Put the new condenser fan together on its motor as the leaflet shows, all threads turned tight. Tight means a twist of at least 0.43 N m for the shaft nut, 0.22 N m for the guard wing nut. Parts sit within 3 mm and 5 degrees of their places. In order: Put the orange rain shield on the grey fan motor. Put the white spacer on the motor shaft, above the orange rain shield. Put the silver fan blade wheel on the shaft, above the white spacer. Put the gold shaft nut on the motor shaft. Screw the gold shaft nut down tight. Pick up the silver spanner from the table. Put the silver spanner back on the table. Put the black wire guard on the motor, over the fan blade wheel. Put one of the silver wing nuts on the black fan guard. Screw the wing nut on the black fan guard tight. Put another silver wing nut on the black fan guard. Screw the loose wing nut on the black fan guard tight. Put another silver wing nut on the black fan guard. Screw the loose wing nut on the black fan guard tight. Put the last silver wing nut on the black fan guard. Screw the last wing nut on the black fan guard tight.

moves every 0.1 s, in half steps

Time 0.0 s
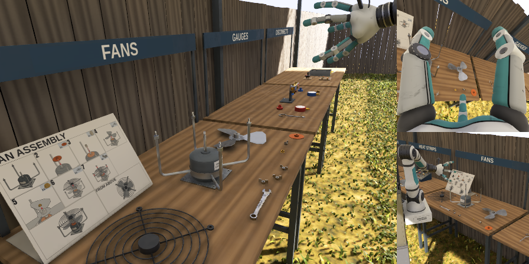C520 R590507466431527567571543556158t500410647i585472647m553573647r447573647l415472647e722442437

R502498501
B502502500
B506507500
B511515500
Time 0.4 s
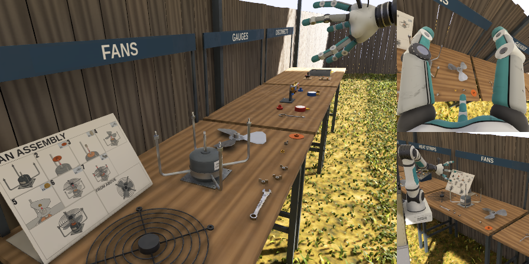C520 R590506466431527567571543556158t500410647i585472647m553573647r447573647l415472647e721441437

R497502503 B517523500
B523530500
B528536500
B533541500
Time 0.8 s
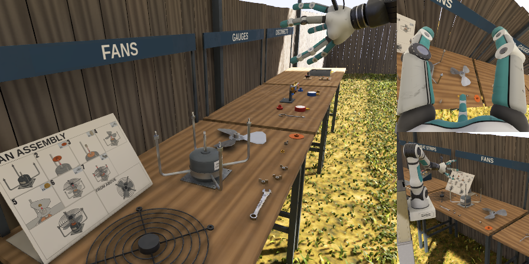C520 R572507467431527567571543556158t500410647i585472647m553573647r447573647l415472647e706441438

B536545500
B539549500
B541553500
B543555500
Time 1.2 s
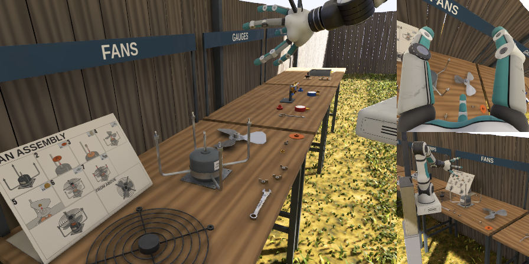C520 R544507469431527567571543556158t500410647i585472647m553573647r447573647l415472647e680441440

B544556500
B544556500
B543554500
B541552500
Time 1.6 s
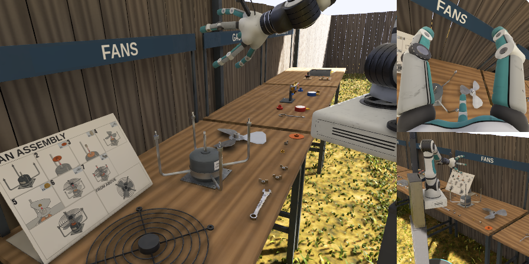C520 R514507471431527567571543556158t500410647i585472647m553573647r447573647l415472647e650442442

B538549500
B535545500
B531540499
B527534499
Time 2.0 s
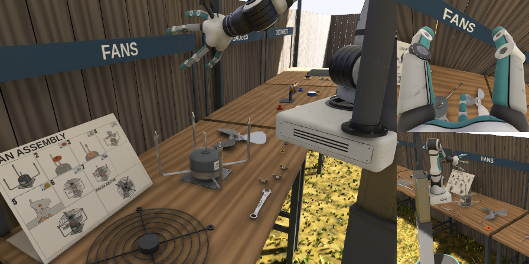C520 R490507473431527567571543556158t500410647i585472647m553573647r447573647l415472647e625442443

B522528500
B517521501
B511514500
B505506500
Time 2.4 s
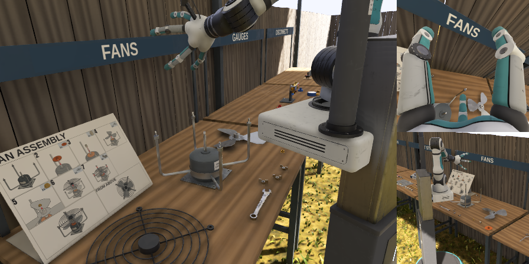C520 R480507473431527567571543556158t500410647i585472647m553573647r447573647l415472647e613442444

hold
hold
hold
hold
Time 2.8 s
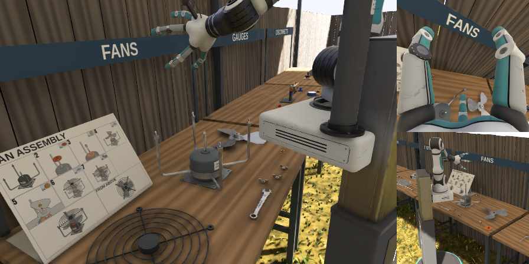C520 R481507473431527567571543556158t500410647i585472647m553573647r447573647l415472647e613442444

hold
hold
hold
R511506513498504501500t500501500i499500500m499499500r501499500l501500500
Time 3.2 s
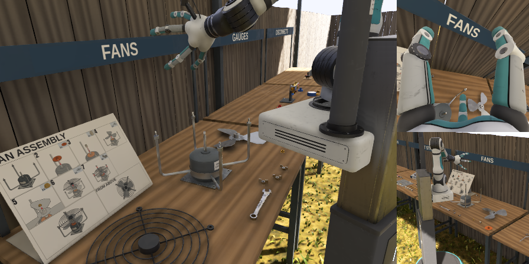C520 R481507473431527567571543556158t500410647i585472647m553573647r447573647l415472647e612442444

R519516526494510500500t500504500i496501500m497496500r503496500l504501500
R530528542487518501500t500508500i493503500m496494500r504494500l507503500
R539536553482524503500t500510500i491503500m495492500r505492500l509503500
R550542564478530504500t500510500i490503500m494492500r506492500l510503500
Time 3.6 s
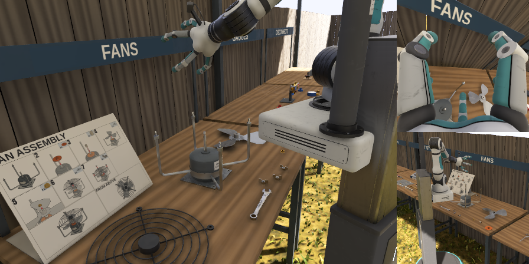C520 R487514483441533574577549540145t500420647i577475647m548565647r452565647l423475647e612441443

R558546573474536505500t500508500i490503500m494491500r506491500l510503500
R559548577473542507500t500506500i490503500m494492500r506492500l510503500
R559550577473544509500t500505500i490503500m494491500r506491500l510503500
R557550577470548510500t500506500i490503500m493491500r507491500l510503500
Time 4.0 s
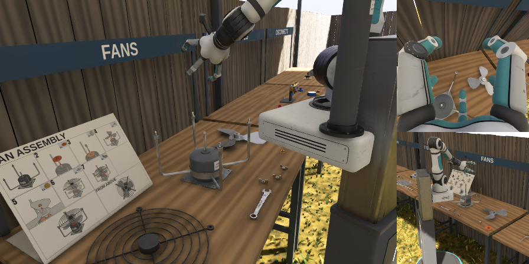C520 R499523497459544580581557510125t500427647i566478647m541556647r459556647l434478647e610441440

R559550575469552512500t500507500i490504500m493491500r507491500l510504500
R560548573471554515500t500508500i490504500m493491500r507491500l510504500
R559548571473554515500t500508500i489504500m493491500r506491500l511504500
R557546569475554516500t500508500i489503500m493491500r507491500l511503500
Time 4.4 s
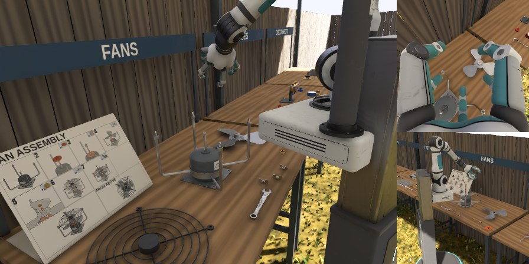C520 R513536514488561578568563462099t500437647i553483647m532544647r468544647l447483647e602440439

R558544567476556518500t500508500i489503500m493491500r507491500l511503500
R559544563478556519500t500508500i489503500m493490500r507490500l511503500
R558544558478556519500t500509500i489504500m493490500r507490500l511504500
R557542556480556519500t500510500i488504500m493490500r507490500l512504500
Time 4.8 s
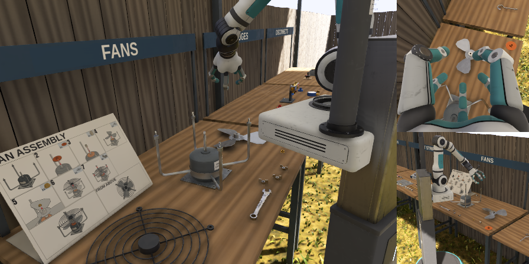C520 R524545525506572569541562433077t500446647i542486647m525535647r475535647l458486647e593440443

R559542556482556520500t500511500i488504500m493490500r507490500l512504500
R560542553484556520500t500511500i488504500m493490500r507490500l512504500
R560540551486558521500t500511499i494502499m496495499r504495499l506502499
R561540549488558521500t500511499i494502499m496495499r504495499l506502499
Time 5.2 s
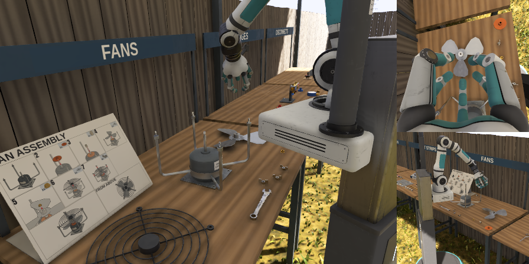C520 R538555538522583551493554416049t500461647i529491647m517524647r483524647l471491647e585441450

R563540547490558522500t500511500i496501500l504501500
R566540546490558520500t500509500i499500500m500499500r500499500l501500500
R566540544490558520500t500505498i490503496m494492496r506492496l510503496
R568540540492558521500t500501500i498501500m500499500r500499500l502501500
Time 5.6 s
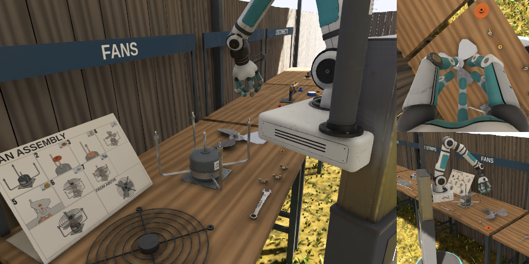C520 R552565547527590534450543425035t500471646i523492645m514519645r486519645l477492645e581443460

R570540539494560521500t500503501r500500501
R573540536494560519500t500505499i495502498m497496498r503496498l505502498
R576542532494558519500t500515493i482506490m489485490r511485490l518506490
R579542529497558518500t500501500i501500500m501501501r500501500l499500500
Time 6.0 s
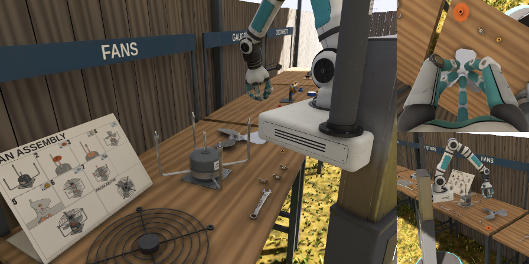C520 R567574554525595518417530453016t500480643i514496641m509512641r491512641l486496641e581446471

R580542527497560518500i507498503r496506503l493498503
R583542524497560518500t500493504i512496506m507510506r493510506l488496506
R585544522499560518500
R588546521499560516500
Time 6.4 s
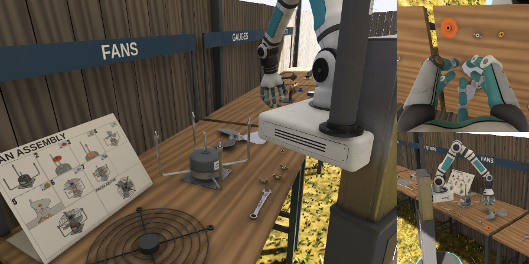C520 R582583558518598507402519488034t500474646i524492646m515520646r485520646l476492646e586450482

R588550521499560516500
R588558521500558515500
R586566520500558515500
R580572519501554513500
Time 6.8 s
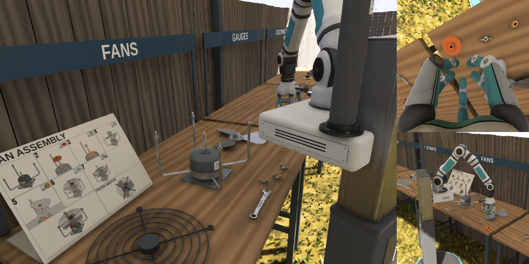C520 R602597564507600500407506536035t500474647i524492647m515521646r485521646l476492647e595457494

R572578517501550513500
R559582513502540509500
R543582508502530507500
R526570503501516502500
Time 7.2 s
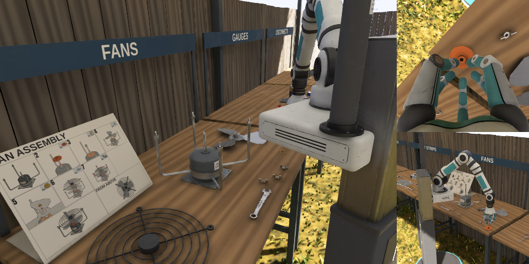C520 R614615566500600499420500560035t500474647i524492647m515521646r485521646l475492647e604469506

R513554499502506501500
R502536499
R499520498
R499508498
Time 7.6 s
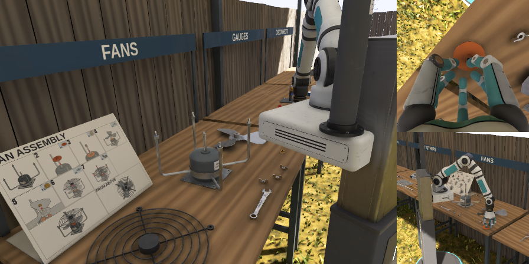C520 R614622567500600500421500561035t500474647i524492647m515521646r485521646l475492647e606474511

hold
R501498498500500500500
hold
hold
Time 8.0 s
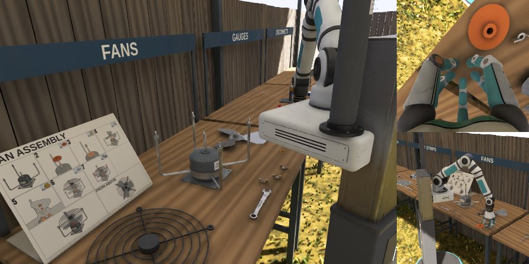C520 R614622567500600500421500561035t500474647i524492647m515521646r485521646l475492647e606475511

hold
R498484487500496500500
R493472473500492500500
R486474446500486500500
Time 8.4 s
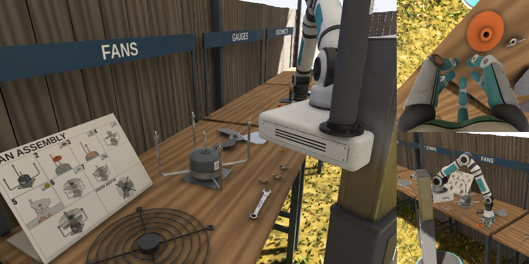C520 R614619563500600500418500558035t500474647i524492647m515521646r485521646l475492647e605472509

R482484426500480500500
R480498417500478500500
R480508424500480500500
R487518444500486500500
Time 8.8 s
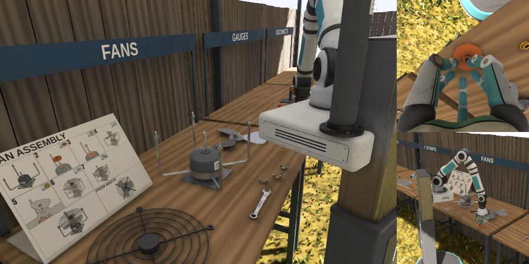C520 R609619547500600500411500545035t500474647i525492647m515521646r485521646l475492647e603465503

R494522469500492500500
R498516487
hold
hold
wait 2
